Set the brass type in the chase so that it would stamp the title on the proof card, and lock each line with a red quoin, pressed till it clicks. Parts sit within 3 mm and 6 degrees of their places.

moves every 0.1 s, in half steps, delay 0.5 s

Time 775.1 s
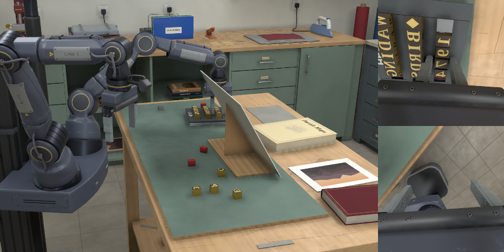C520 R449623567500600500456500410110e373568583 L529670740500600501600500509031e454592732

L483458507500498500500
L455468520
L424480535500496500500
L393486550500492500500
L378488556500490500500
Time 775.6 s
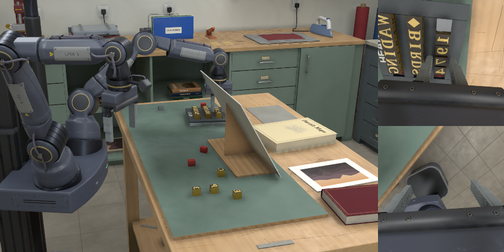C520 R450624567500600500456500410110e373568583 L529666740500600500600500509032e453592732

L374494558500492500500
L373498560500492500500
L374502558498492501500
L373504557498492501500
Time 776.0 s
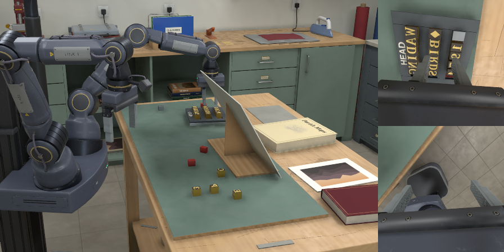C520 R450624567500600501456500410110e373568583 L519661746500600500599500512040e445585734

L383508553498492501500
L398512546501492502500
L426520534501494502500
L457528519
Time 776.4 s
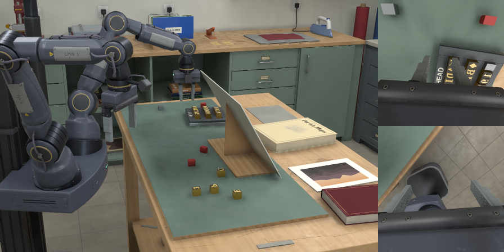C520 R449623567500600501456500410110e373568583 L493660758501600500598499518040e424574739

L483542507
L495550504
L498542501
L500524500
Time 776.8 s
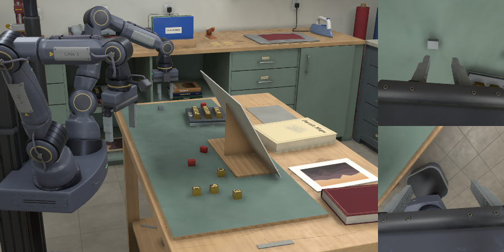C520 R449623567500600500456500410110e373568583 L471662769501600500597499523040e407570741

L499510498
hold
hold
hold
